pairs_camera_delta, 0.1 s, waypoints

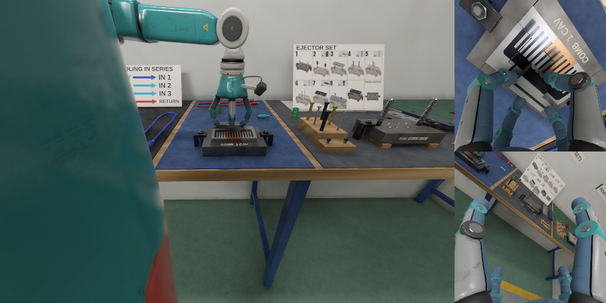R 412 19 -221, 3 -22 97, 100 7 -2, 126, tips 0 -73 123, 72 0 123, 0 72 123, -72 0 123. L 11 -83 455, -1 84 54, 2 54 -84, 34, tips 0 32 123, 30 0 123, 0 -16 123, -37 0 123. Base. Head 58 32. Camera 228, 0 -85 -53

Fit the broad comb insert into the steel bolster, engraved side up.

R: position x=+0 y=+0 z=-1 | L: position x=-1 y=+1 z=+0 grip=-15 thumb thumb_x=+0 thumb_y=-15 thumb_z=-5 index index_x=-24 index_y=-2 index_z=-10 middle middle_x=-1 middle_y=+19 middle_z=-11 ring ring_x=+24 ring_y=-2 ring_z=-8 | base forward=+0 left=+0 turn_left=+0.0 | head pan=-0.1 tilt=+0.0
